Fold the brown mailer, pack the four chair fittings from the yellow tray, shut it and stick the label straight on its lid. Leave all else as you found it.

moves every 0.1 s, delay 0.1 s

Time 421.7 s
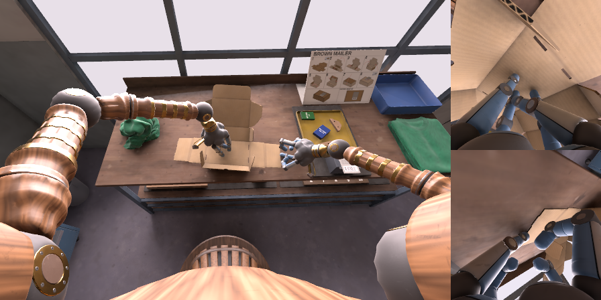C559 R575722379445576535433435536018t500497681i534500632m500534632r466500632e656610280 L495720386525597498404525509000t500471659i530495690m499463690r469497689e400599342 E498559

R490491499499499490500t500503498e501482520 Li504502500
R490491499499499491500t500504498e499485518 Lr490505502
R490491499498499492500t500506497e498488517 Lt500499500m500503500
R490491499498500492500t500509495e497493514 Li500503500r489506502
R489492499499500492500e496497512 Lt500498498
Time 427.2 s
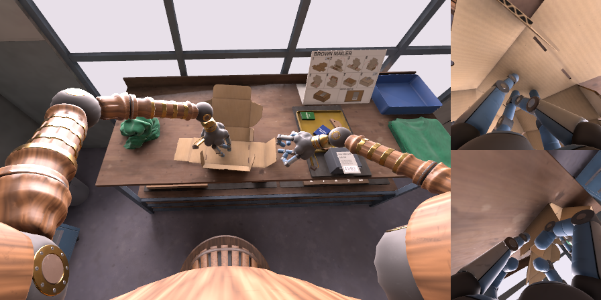C559 R572712378439576521427436523015t500500679i534500632m500534632r466500632e655610282 L495720386525597498404525509000t500472660i531495689m499463691r470496690e400599342 E498559

R508495501498489493500e498483524 Lt500501501m500503499
R505496501498491495500e498486520 Lt500498498m500503499
hold
R500500500 Lt500498498i510502502r482508503
Lm500501500r481508503
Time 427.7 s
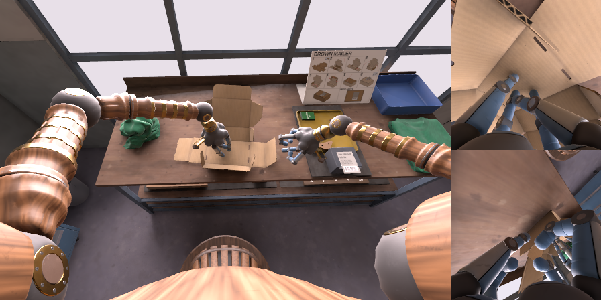C559 R575711378443582510419442514015t500500679i534500632m500534632r466500632e655604288 L495719386525597498404525509000t500472659i531495689m499464690r470496690e400599342 E498559

Li511502501
Lr480508503
hold
R499501501 Li511501502m500503499
Li514501503
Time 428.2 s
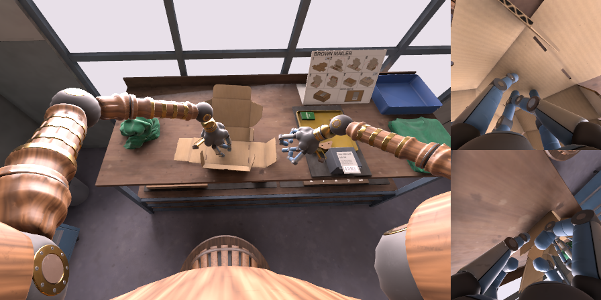C559 R575711378443582510419442514015t500500679i534500632m500534632r466500632e655605288 L495720386525597499404525509000t500472660i533495689m499463690r471496690e400599342 E498559

Lr479508503
Lt500503503i513501503r478508503
Li512501503
Ri493500502r507500502 Lt500502502m500502500r477508502
Lt500499499i510501503m500500501r477508502
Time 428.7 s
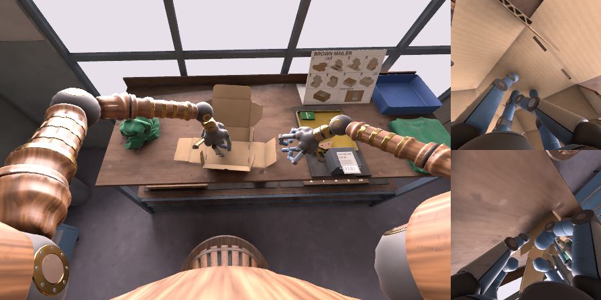C559 R575711378443582510420442514015t500500679i533500633m500534632r467500633e655605288 L495720386525597498404525509000t500474662i532495689m499465690r470496690e400599342 E498559

Ri501500505r499500505 Lt500499499i508502502m500502500r476508502
R499500500i509500508r491500508 Li511502502m500504499r476508502
Ri509500508 Lt500499499m500504499r476508502
Ri510500507r490500507 Lm500504499r475507501
Ri511500507r489500507
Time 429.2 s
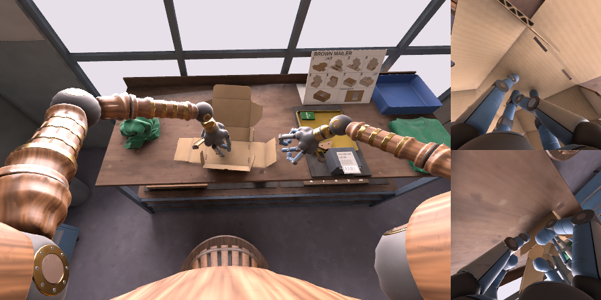C559 R575711378443582510420442514015t500500679i538500642m500534632r461500642e655605288 L495720386525597498404525509000t500474662i531495689m499465690r470496690e400599342 E498559

Ri511500506r489500506 Lr476508501
Ri512500506r489500506 Lt500498499i509502502r475508501
Ri509500505r492500505 Li512501503r481507502
Ri507500505r494500505 Lt500499499r483507503
Ri505500504r495500504 Lt500497497i511502503r486507504
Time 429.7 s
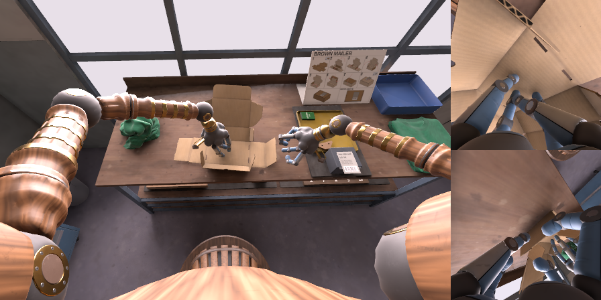C559 R575711378443582510420442514015t500500679i554500652m500534632r447500651e655605288 L495720386525597497404525509000t500473662i530494689m499465690r462497687e401599342 E498559

Ri504500504r496500504 Lt500497497i513502503r487507504
Ri494500504r506500504 Lt500498498r487507504
Ri494500504r506500504 Li514502502r487506504
Ri498500504r502500504 Lr487506504
Ri511500504r489500504 Lt500499499i515502502m500502499
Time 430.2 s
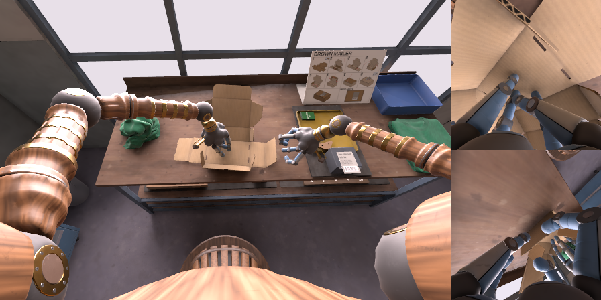C559 R575711378443582510420442514015t500500679i552500658m500534632r449500658e655605288 L495720386525597498404525509000t500473661i531494690m499465690r467497689e400599342 E498559

Ri513500504r488500504 Li514502502r479506504
Ri511500504r489500504 Lr483506503
Ri507500503r493500503 Lr484506503
Ri506500503r494500503 Lm500499501r486506503
Ri505500503r495500503 Li515502502r487506503
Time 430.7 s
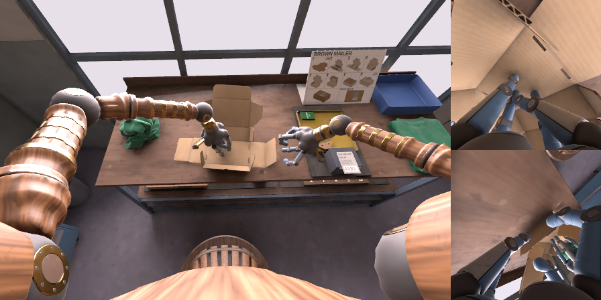C559 R575711378443582510419442514015t500500679i567500664m500534632r434500664e655605288 L495720386525597499404525509000t500473661i531494690m499464690r468497690e400599342 E498559

Ri505500503r495500503 Lm500502500r486506503
Ri505500503r495500503 Li515503502m500505499r483506502
Ri505500503r495500503
Ri505500503r495500503 Li516503501r484506502
R497501500500499499500i505500502r495500503 Li516503501
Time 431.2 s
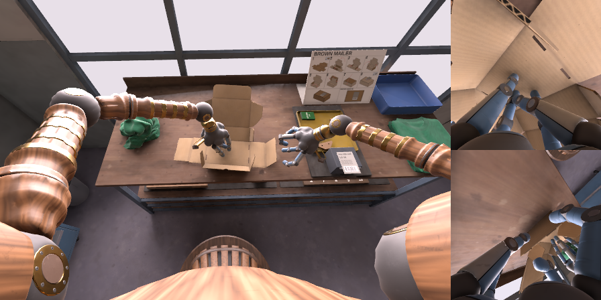C559 R575711378443582510420442514015t500500679i575500669m500534632r426500669e655605288 L495720386525597499404525509000t500473661i532494690m499464690r467497689e400599342 E498559

R490507501499495495500i505500502r495500502 Li516503501r487505502
R482511502499491491500i505500502r494500502 Li516503501r488505503
R479501502499493489500i505500502r494500502 Li517503500
R480488501499498488500i505500502r494500502 Li519503501
R480486501499500487500i505500502r495500502e488463539 Li522503501r485505502
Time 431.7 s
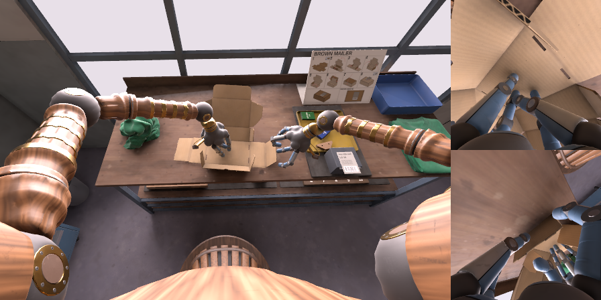C559 R568712379456590504411456507015t500500679i583500672m500534632r417500672e651597302 L495720386525597499404525509000t500473661i535494689m499464690r469497690e400599342 E498559

R480492500499500487500i505500502r494500502 Li513504499r483505502
R485503501499500492500i506500501r494500501 Li516504500
R491514500i506500501r494500501 Li515504501r483505502
R495518500i506500501r494500501 Li512503503
R495518500i506500501r494500501 Li509503503
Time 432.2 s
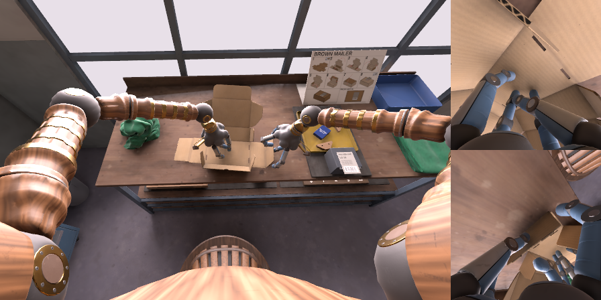C559 R561716379467594502406467508015t500499679i592500674m500534632r408500674e644592314 L496720386525597500404525509000t500473661i540495687m499464690r470497690e400599342 E498559

R495518500i506500501r494500501e491512506 Li509503504r481505502
R494518500i506500501r494500501 Li508503504
R495512500501500504500i506500500r494500500 Li508503504r481505502
R495506500501500508500i506500500r494500500 Li508503503r481505502
R495502500501500508500i506500500r494500500 Li508503503r481505501
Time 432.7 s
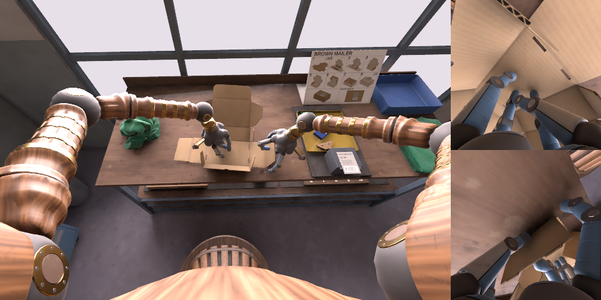C559 R559723379462592503408461508015t500499679i601500675m500534632r398500675e643600312 L496720386525597498404525509000t500473661i537495689m499464690r468496690e401599342 E498559

R493502500501500506500i506500500r494500500
Ri506500500r494500499 Li508503502r480505501
Ri506500499r494500499 Li508503502r484505500
R495501500500500501500i506500499r494500499 Li507503502r488504500
Ri506500499r494500499 Lr487504501
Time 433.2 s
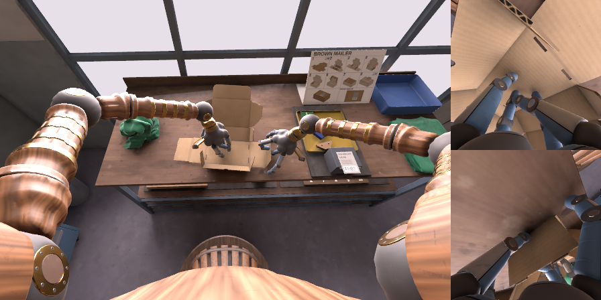C559 R558723380457590504410457507016t500499679i611500674m500534632r388500674e643603309 L495720386524597497404525509000t500473661i534495690m499464690r462497688e401599342 E498559

Ri506500499r495500499 Li507503502r489504502
Ri506500499r495500499 Lr491504503
R495501500500500499500i506500499r495500499
R495501500500500498500i506500498r495500499 Li505502501r492504504
R493496500499500495500i506500498r495500498 Li503502501r492504503
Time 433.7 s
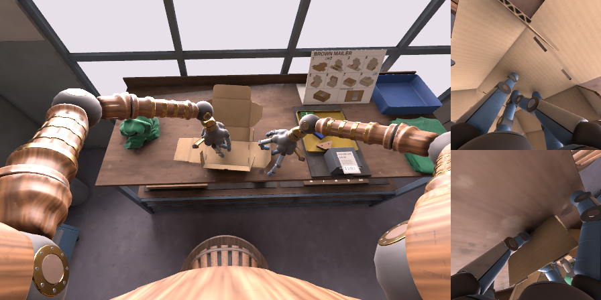C559 R558723380458591504410458508016t500499679i621500673m500534632r380500673e643602310 L495720386524597497403525509000t500473661i534495690m499464690r463497688e401599342 E498559

R492491500499500492500r495500498e491480522 Lr492504503
R491486500500499490500e489474526 Li501502500r492504503
R491483500500499489500e487471527 Li498502499r492504503
R491485500499500490500 Li505503500r492504503
Li498503499r493504502
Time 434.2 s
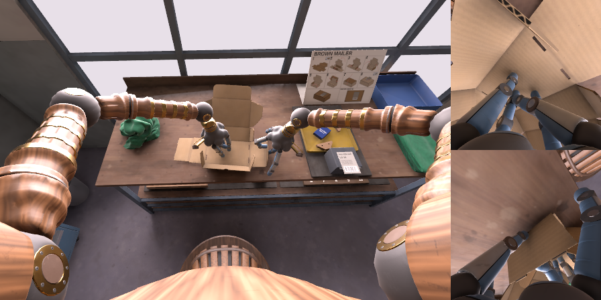C559 R556716380475597502404475508020t500495681i625500671m500534632r375500671e638589322 L495720386525597500404525509000t500473661i531495690m499464690r467496690e400599342 E498559

Li509503501r492504502
R500500500500500500500 L500500500500500500500i509503501m500503499
Li509503501
Lt500499499i509501500r497501501
Li505499500m500502500r501498500
